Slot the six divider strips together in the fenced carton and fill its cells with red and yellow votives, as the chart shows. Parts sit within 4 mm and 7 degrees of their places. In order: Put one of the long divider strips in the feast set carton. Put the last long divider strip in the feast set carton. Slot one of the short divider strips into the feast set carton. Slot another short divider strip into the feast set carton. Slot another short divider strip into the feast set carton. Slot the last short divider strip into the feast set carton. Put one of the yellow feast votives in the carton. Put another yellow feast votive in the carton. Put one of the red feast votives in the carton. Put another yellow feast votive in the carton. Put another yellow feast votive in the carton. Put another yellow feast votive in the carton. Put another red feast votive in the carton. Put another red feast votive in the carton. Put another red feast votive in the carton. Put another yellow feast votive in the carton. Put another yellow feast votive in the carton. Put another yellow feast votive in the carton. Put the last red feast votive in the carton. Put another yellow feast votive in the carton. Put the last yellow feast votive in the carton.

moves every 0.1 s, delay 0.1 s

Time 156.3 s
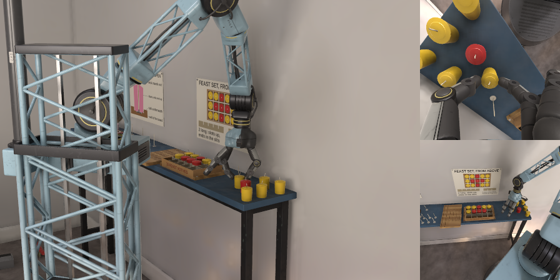C513 R527646736497600500402497518034t500470676i530617664m500527678r470616664e503487667

R490476512i500492505r500492505
R482473522i500493505r500492505
R475479530r500492505
R471487535i500496502r500492505
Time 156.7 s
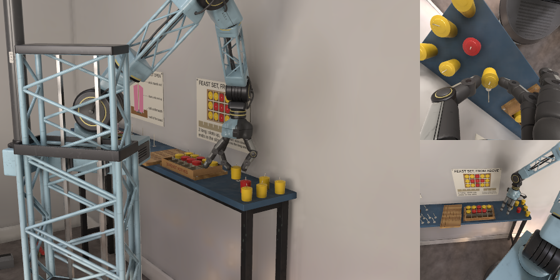C513 R523637741498600500402498518034t500470676i530607671m500527678r470606670e498482668

R470494538i500501499r500492504e497498525
R469498539e500501527
R469500538i500498501e499501530
R469500539r500498501e498501531
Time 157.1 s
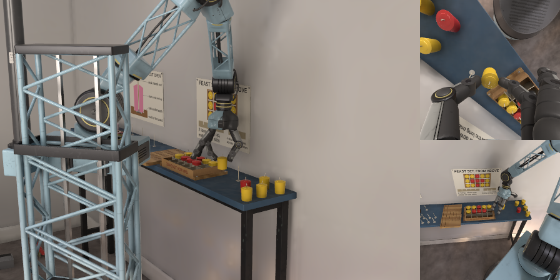C513 R509633759497600500402498518034t500470676i530606671m500527678r470596676e495480683

R470500537e498502530
R473500533e498502527
R479499525501500500500i500498501r500499500e498502520
R486499516
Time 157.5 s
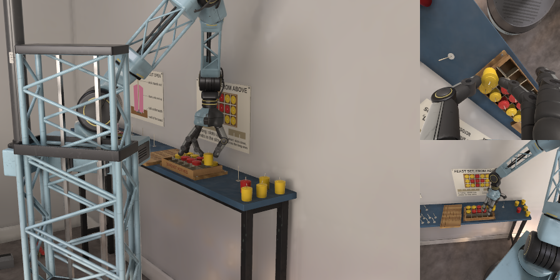C513 R496633774497600500402497518034t500470676i530602673m500527678r470595676e494480695

R494499507
R499500502i500498501
hold
hold
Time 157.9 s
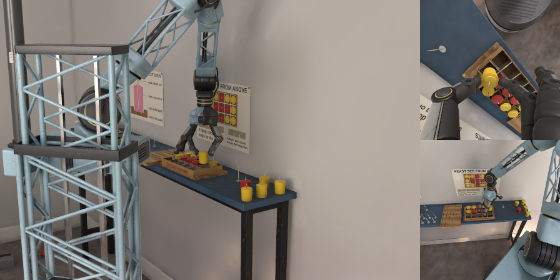C513 R494633777497600500402497518034t500470676i530601674m500527678r470594676e493481697

hold
R500505500
R500510500
R500515500
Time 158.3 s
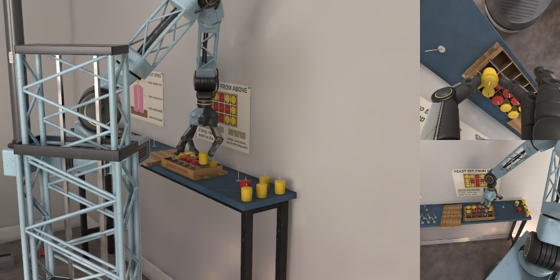C513 R494635777497600500402497518034t500470676i530600675m500527678r470594676e494481697

R500517499
R500516499
R500512500t500506499i500499500m500492498
R500507500t500502499m500497499
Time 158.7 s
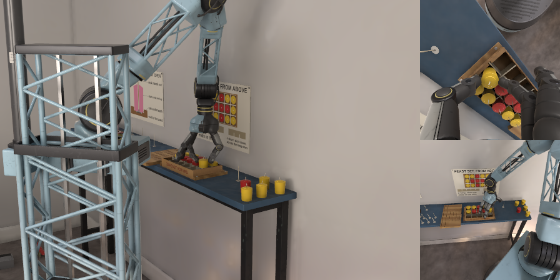C513 R494642777497600500402497518034t500470676i530600675m500527678r470594676e497484701

R500503500t500499500i500501500m500501500
Ri500501500
Rt500499500
Rt500499500m500501500
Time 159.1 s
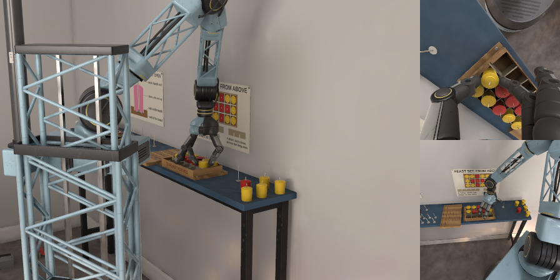C513 R494643777497600500402497518037t500469676i530600675m500529678r470594676e497485702

Rt500498500
Rm500501500
R500500500i500511493m500501500r500514493
R501499500i500514491m500501500r500520489
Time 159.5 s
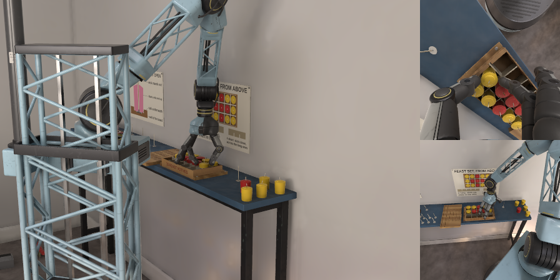C513 R494643777497600500402497518039t500467676i530600675m500530678r470595676e497485702

R503492498i500515490m500501500r500520488
R507485494t500499500i500514489m500502500r500516489
R518483484501502500500t500497500i500511491m500504500r500511491
R530485475502503500500i500508493m500503500r500508494e500492464
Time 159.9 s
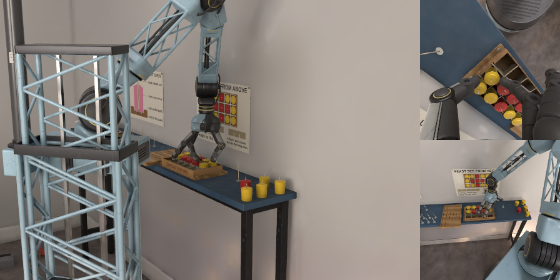C513 R496639775497600501402497518042t500467676i530618662m500531678r470619662e496484699

R538490469503502499500i500505496e503496461
R540495468503502499500
R540499468502503499500r500501499
R541500467502503499500
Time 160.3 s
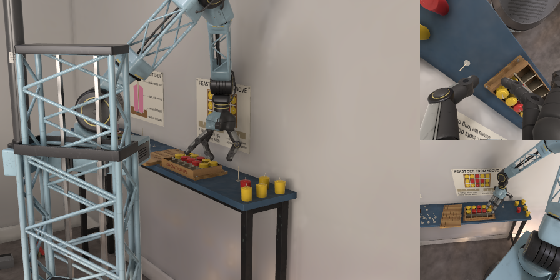C513 R513635762498600505402497522046t500464676i530625657m500534678r470624657e497481683

R541500466502503499500
R540500466502503499500e506507465
R540500467503503499500e507509465
R540500468503503499500
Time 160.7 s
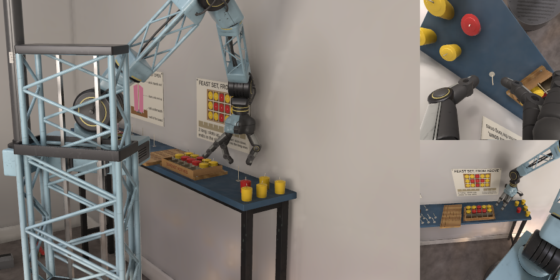C513 R530635747500600508403497526046t500464676i530625657m500534678r470625657e499483669

R539500469502502499500
R536500471502502499500
R527500478
R517500486501501499500
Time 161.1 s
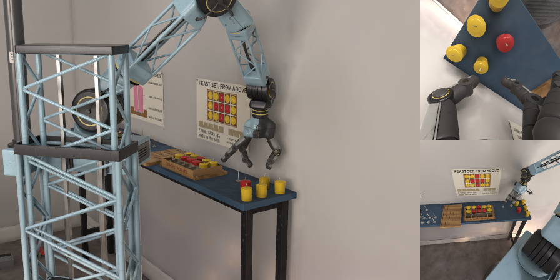C513 R548635733501599512404497529047t500464676i530625657m500534678r470625657e502488653

R509500494500501499500
hold
hold
hold
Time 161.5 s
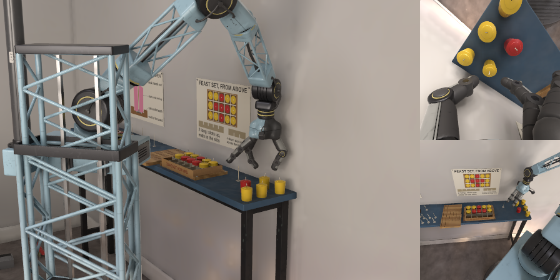C513 R550635732501599512405497530047t500464676i530625657m500534678r470625657e502488652

hold
R499509499
R499517499
R500521499
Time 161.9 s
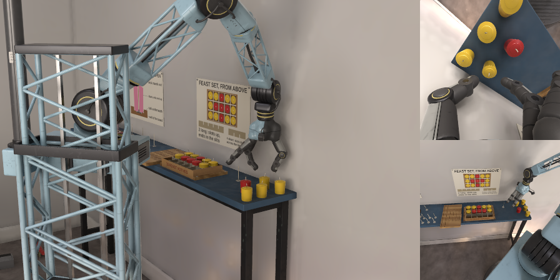C513 R550638731501599512405498530047t500464676i530625657m500534678r470625657e503489653

R500520500t500502500m500498500
R500516500t500505500m500495500
R500509501
R500504500t500505500m500495500e503505497
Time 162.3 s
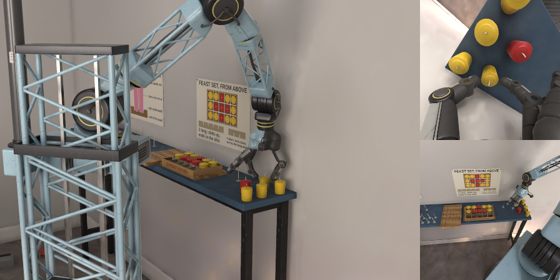C513 R550646732501599512405498530040t500467676i530625657m500530678r470625657e507493655

Rt500505500m500496500e501503496
Rt500503499i500499501m500496499r500499501
Rt500505499i500493506m500491498r500493506
Rt500505498m500489496
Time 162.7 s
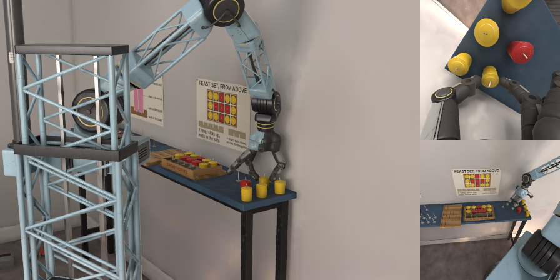C513 R550646731501599512405498530035t500470676i530624657m500528678r470624657e507494654

Rt500507498i500492506m500488497r500492506
R499498500i500492506r500492506
R499491500t500508498i500492506r500492506
R498481502i500492505r500492505
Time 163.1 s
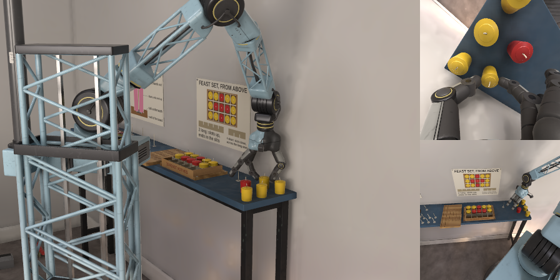C513 R550645731501599512405498530034t500470676i530614665m500527678r470614665e507494654

R492470507500501500500i500492505m500489497r500492505
R485463512i500492505r500492505
R475466521500502501500i500492505m500488496r500492505
R467476528500503501500i500492505r500492505
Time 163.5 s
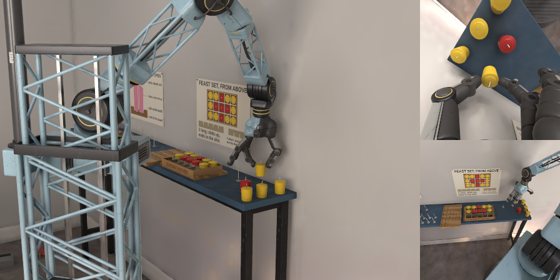C513 R543630737502599512405498532034t500470676i530603672m500527678r470603672e498484656

R462487532500503500500
R460494533500503500500
R460498533500503501500e491490527
R460500533500503501500e492492527
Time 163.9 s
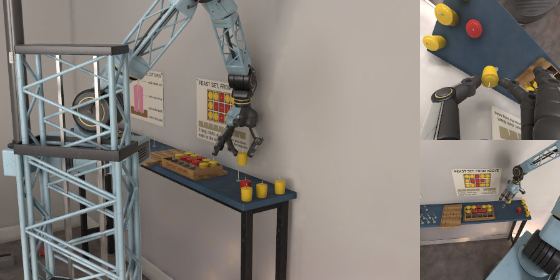C513 R529627749502599512407498536033t500470676i530598675m500527678r470598675e492478665

R460500533501503500500e491491530
R460499534501503500500e489491532
R460499534500503500500e488493532
R460500533500503500500
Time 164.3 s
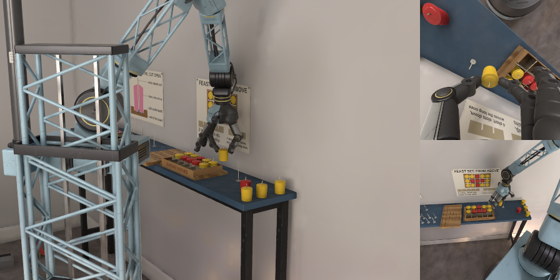C513 R509627766503599512409498541033t500470676i530598676m500527678r470598676e486473682

R459499534501503500500
R459499534501504501500
R460500533500504501500
R461500533500503500500
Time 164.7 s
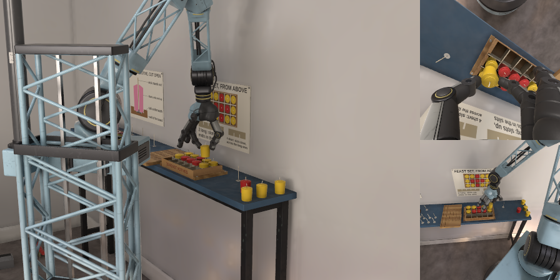C513 R494627779503599512411497546033t500470676i530598676m500527678r470598676e481471693

R460499534500503500500
R460499534500503500500
R460500533500503500500
R460502533501503500500e490505530
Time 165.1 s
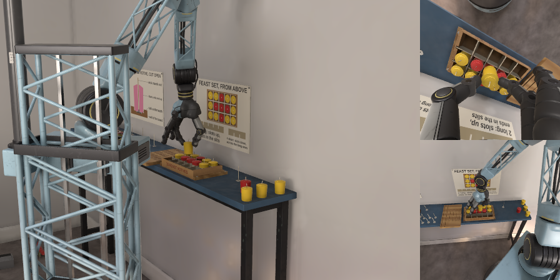C513 R476627793504599511414498550033t500470676i530598676m500527678r470598676e475471708

R462505532501503500500e492507531
R466509529e491508532
R476512520500501501500e493508526
R487512510e497507517
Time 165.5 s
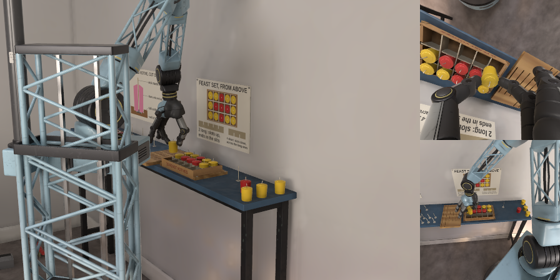C513 R460630806505599511415498553033t500470676i530598676m500527678r470598676e470473722

R497507503501500500500e500504508
hold
hold
R500500499
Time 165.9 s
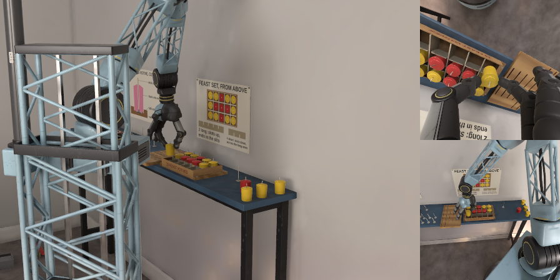C513 R459633808504599512416498554033t500470676i530598676m500527678r470598676e469475727

hold
hold
hold
R500505500
R499511500
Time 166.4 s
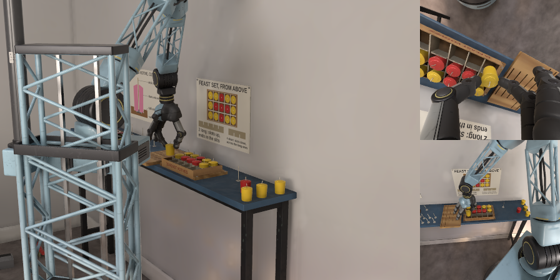C513 R459633808504599512416497554033t500470676i530598676m500527678r470598676e469475727

R499517500
R500519500
R500517499
R500513499t500506499m500491498
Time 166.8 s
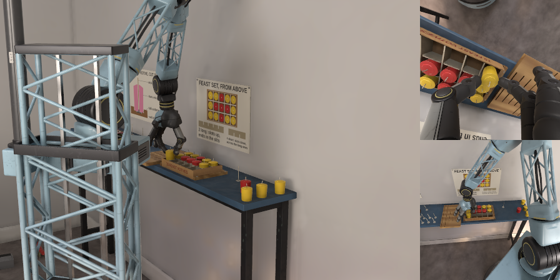C513 R459641808504599511416497554033t500470676i530598676m500527678r470598676e470478731

R500507500t500502499m500497499
R500503500t500499500m500501500
hold
Rt500499500
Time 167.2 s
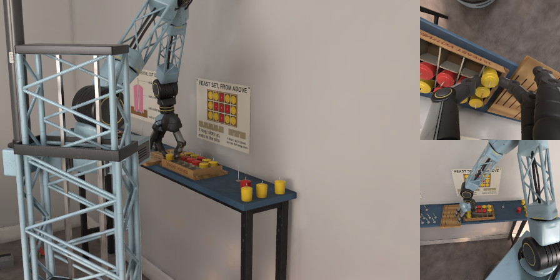C513 R458644808504599512416497554036t500469676i530598676m500528678r470598676e470480734

R500500500t500499500m500501500
Rt500498500m500502500
Rt500498500
Ri500512493r500512493
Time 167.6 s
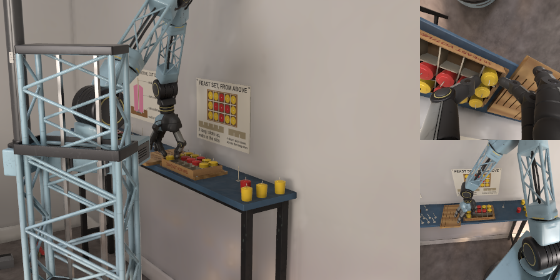C513 R458644808504599512416497554039t500468676i530598676m500530678r470598676e470480734

R500498500i500519488m500501500r500515491
R501491499i500519487r500515490
R504483496t500499500i500512491m500502500r500513491
R514477487500501500500t500497500i500510492m500503500r500512490
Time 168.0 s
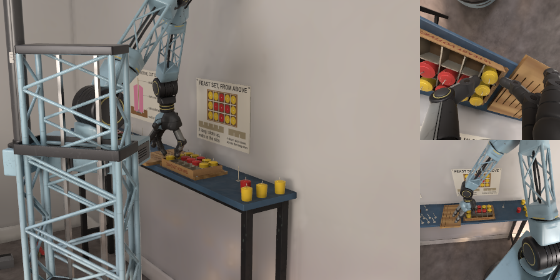C513 R459641807504599512416497554041t500467676i530616664m500531678r470613667e470479733

R524477479r500509492
R533484472500502500500i500504496r500505496
R538494468e515494466
R540499467i500501499e518498468
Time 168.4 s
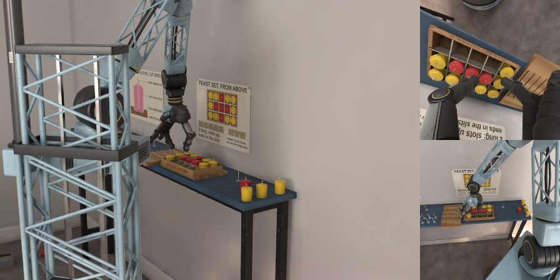C513 R470633798505599512417498555046t500464676i530623659m500534678r470620661e471473720

R541500466500502501500i500503497r500504496
R539500466i500503497
R539500466499502500500i500505496r500503497
R540501466r500503497
